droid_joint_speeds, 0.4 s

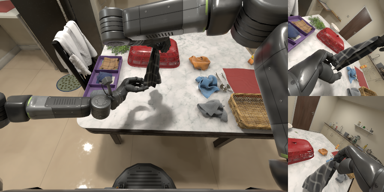R joints 113 2 -107 88 65 -115 134, 526 -49 358, 35 -25 -90, 48 -78 40, 0, tips 16 50 120, 22 59 125, 4 54 124, -13 52 122, -28 55 109. L joints 70 44 -102 117 157 39 9, 470 -1 202, 24 -95 -20, -94 -27 18, 29, tips 15 -25 124, 21 -68 125, 4 -70 125, -13 -70 122, -28 -72 109. Torso joints 318. Base. Head 0 52. Camera 79 2 640, 60 0 -80, 0 -100 0

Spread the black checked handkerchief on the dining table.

[0.00, 0.00, 0.00, 0.00, 0.00, 0.00, 0.00, 1.00, 0.000, 0.000, 0.000, 0.000, 0.000, 0.000, 0.000, 0.000, 0.000, 0.000, 0.000, 0.000, 0.000, 0.000, 0.000, -0.01, -0.06, 0.01, -0.05, 0.01, 0.01, 0.00, 0.78, 0.001, -0.009, -0.001, 0.000, 0.002, -0.001, 0.000, 0.006, -0.001, 0.000, 0.002, 0.000, 0.000, 0.000, 0.000, 0.000, 0.000, 0.000, 0.000, 0.00, 0.00]
